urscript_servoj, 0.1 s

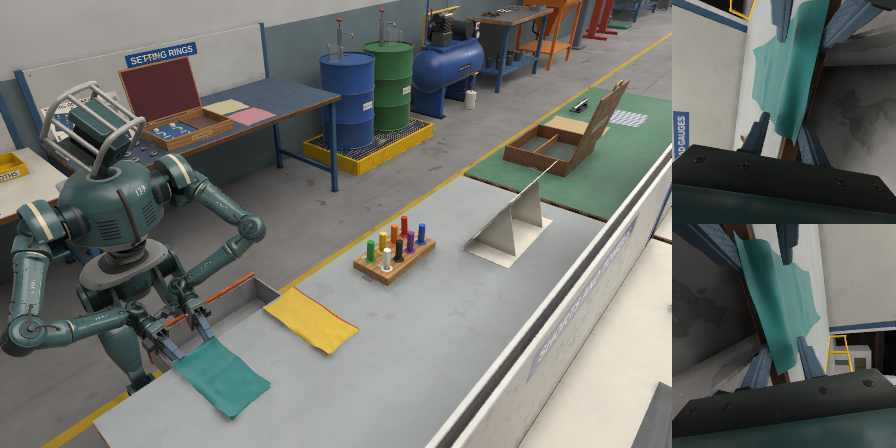R joints 64 32 -119 117 -22 -82 25, 448 -81 826, 92 14 -38, 38 2 93, 36. L joints 65 20 -120 112 -15 -89 27, 444 25 826, 92 -13 -37, -38 0 -93, 40. Torso joints 390. Base. Camera 1451 -398 1889, -60 59 -54, 71 70 -3
servoj([1.1194, 0.5589, -2.0779, 2.0390, -0.3797, -1.4366, 0.4337]) # right
rq_move(172) # right
servoj([1.1348, 0.3433, -2.0866, 1.9490, -0.2700, -1.5544, 0.4732]) # left
rq_move(163) # left
set_torso([0.390])
set_base([0.000, 0.000, 0.0000])

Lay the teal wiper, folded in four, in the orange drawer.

servoj([1.1132, 0.5594, -2.0806, 2.0451, -0.3853, -1.4453, 0.4329]) # right
rq_move(192) # right
servoj([1.1301, 0.3425, -2.0883, 1.9567, -0.2744, -1.5646, 0.4714]) # left
rq_move(188) # left
